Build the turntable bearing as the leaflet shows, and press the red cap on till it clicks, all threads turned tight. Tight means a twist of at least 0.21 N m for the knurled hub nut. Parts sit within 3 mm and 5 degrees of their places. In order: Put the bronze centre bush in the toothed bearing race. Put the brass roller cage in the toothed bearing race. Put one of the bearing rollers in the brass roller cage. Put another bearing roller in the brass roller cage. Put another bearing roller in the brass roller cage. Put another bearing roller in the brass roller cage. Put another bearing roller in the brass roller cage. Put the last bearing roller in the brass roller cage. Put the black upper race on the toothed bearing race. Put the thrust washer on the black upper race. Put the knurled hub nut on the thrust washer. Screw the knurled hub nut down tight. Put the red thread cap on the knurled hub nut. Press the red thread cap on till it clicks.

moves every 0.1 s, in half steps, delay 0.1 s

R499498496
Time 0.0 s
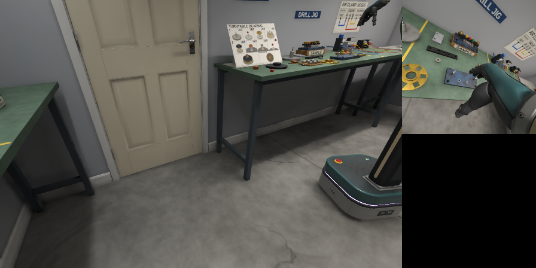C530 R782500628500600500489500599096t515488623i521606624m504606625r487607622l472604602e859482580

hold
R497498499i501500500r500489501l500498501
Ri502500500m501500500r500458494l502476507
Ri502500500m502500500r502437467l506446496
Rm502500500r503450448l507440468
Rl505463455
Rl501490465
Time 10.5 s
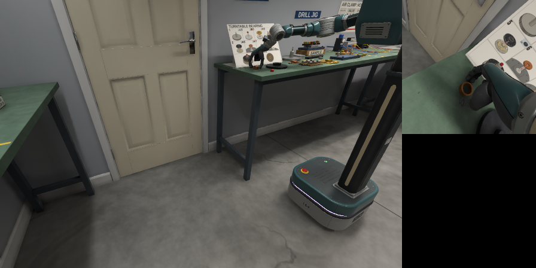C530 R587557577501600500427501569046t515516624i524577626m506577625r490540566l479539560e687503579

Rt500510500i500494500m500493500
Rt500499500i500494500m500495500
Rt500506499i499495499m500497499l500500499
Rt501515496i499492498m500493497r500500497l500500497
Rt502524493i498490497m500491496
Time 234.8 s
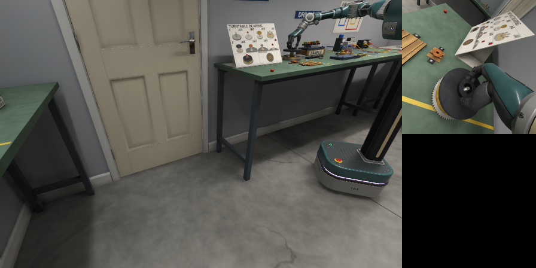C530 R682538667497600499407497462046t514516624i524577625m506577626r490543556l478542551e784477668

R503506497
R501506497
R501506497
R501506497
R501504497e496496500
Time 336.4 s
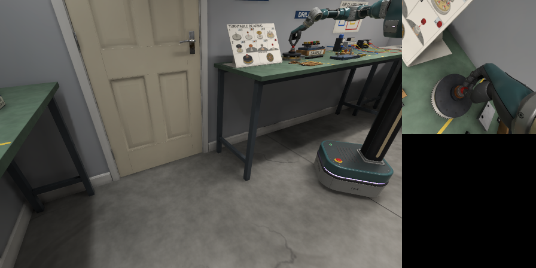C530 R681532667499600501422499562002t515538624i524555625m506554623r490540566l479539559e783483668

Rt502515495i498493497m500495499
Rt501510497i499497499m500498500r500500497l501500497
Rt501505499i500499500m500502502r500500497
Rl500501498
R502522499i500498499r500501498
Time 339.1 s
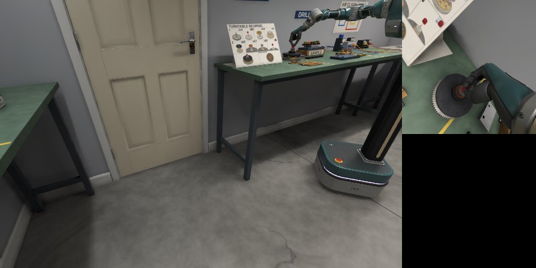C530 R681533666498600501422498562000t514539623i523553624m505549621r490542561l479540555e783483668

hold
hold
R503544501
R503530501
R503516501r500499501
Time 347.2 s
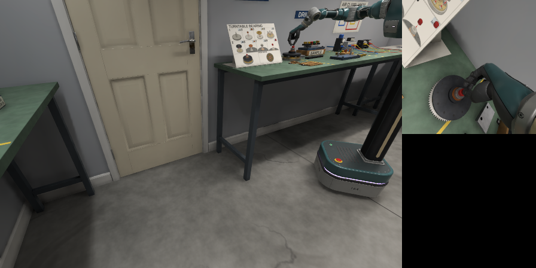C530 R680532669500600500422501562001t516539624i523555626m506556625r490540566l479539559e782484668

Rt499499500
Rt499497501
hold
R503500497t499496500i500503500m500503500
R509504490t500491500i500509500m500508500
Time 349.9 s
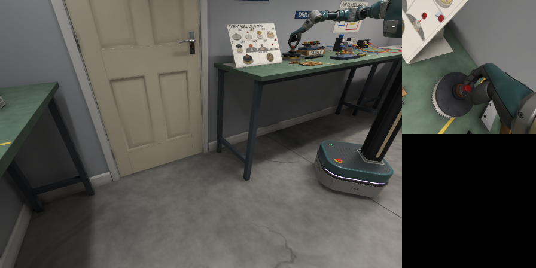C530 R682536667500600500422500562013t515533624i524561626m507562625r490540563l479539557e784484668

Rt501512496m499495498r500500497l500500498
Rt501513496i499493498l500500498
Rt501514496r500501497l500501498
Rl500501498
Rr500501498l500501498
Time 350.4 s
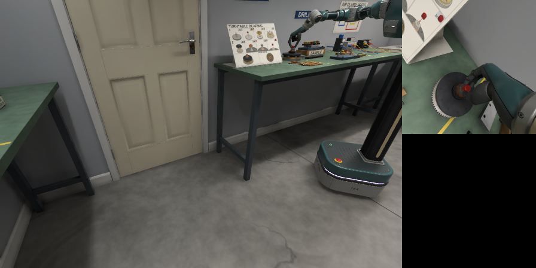C530 R682535667500600500422500562013t515533624i524561625m506561625r490540559l479540553e784484668

Rr500501498
hold
R501498497
Rr499502499l500501500
hold
hold
R501498497
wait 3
Rt500512496
Rt500506498i499496499m500498499
Rt500499500i500501500m500501500
hold
Rt500499500i500502500m500502500
Rt500498500i500502500m500502500
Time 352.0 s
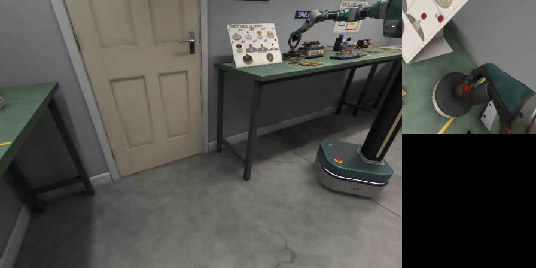C530 R682535667500600500422500562017t515531625i524563626m506563625r490543556l478542551e784484668

Rt500497500i500503500m500503500
Rt500494500i500505500m500506501r500499502l500500502
Rm500504501r500498506l501498505
Rr500499504l501497505
Rr500498506l501498505
Rr500499505l500500503
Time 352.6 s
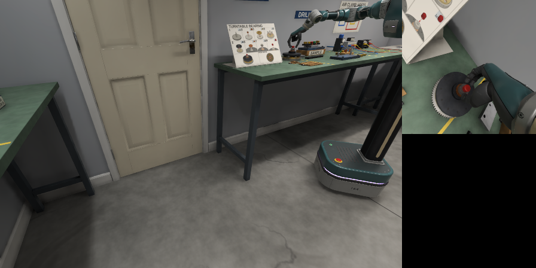C530 R682535667500600500422500562028t515525625i524568626m506568626r490542561l478540556e784484668

Rm501500500r500498503l500500502
R501486497r500500502l500500502
R501464497t500501500
R502444495t500495500i500505500m500505500l501500501
R505432490500502500500t500489500i500511500m500511500
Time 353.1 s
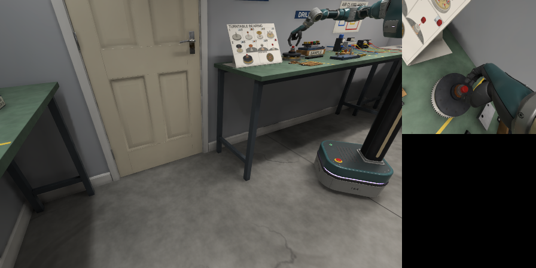C530 R682531667500600500422500562028t515525625i524568626m507568626r490540566l478539560e784484668

R510430477500504500500t500485500i500515500m500515500
R519432461500508500500
R527442443500510500500
R534448432500512500500
R537456424499514498500
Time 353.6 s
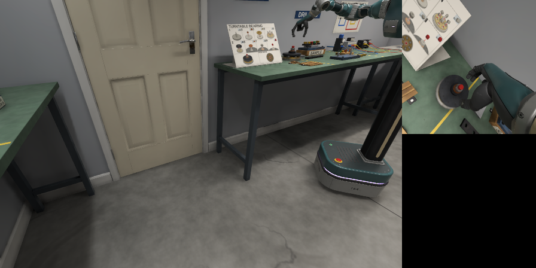C530 R686515658500600500426500567059t515510625i524584626m507584626r490540566l479539560e783481668

R539456423499516498500
R537458424500514500500
R535462429500514500500
R529468440499512498500
R522476455499508498500e478486498
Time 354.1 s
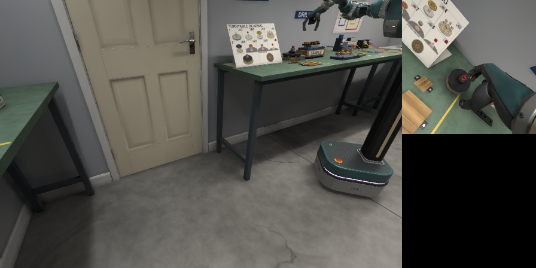C530 R695505640499600500435499576059t515510625i524584626m507584626r490540566l479539560e778479668

R513486472
hold
hold
hold
R501498497500502500500
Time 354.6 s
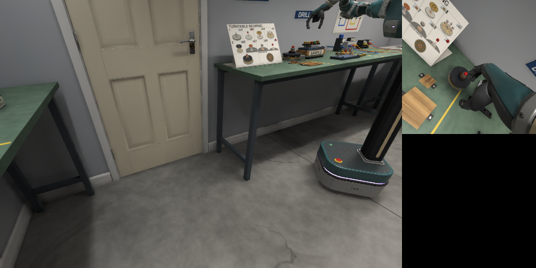C530 R698502636500600500437500577059t515510625i524584626m507584626r490540566l479539560e775477668

hold
R501498497500500500500
hold
hold
hold
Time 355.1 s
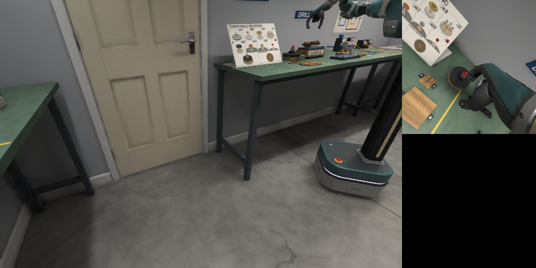C530 R698502636500600500437500578059t515510625i524584626m507584626r490540566l479539560e774477668

hold
hold
hold
hold
hold
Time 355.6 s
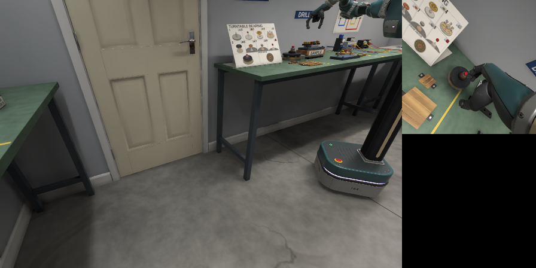C530 R698502636500600500437500578059t515510625i524584626m507584626r490540566l479539560e774477668

done
